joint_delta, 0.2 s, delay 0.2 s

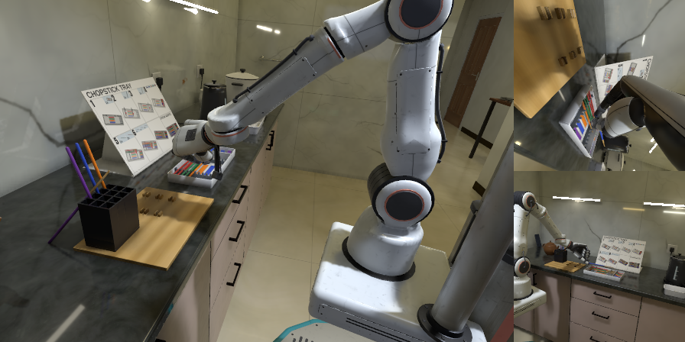R joints -9 5 128 -106 41 49, 620 -89 938, 16 -74 -65, 98 21 0, 0, tips 21 55 176, 23 78 178, 9 64 90, -14 61 80, -31 59 72. Torso joints 440. Base. Camera 162 647 1309, 31 -86 -42, -92 -37 9

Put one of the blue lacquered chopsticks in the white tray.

R502509502488494523501t501508498i501493498m500500500r500500500l500500500 B500500500
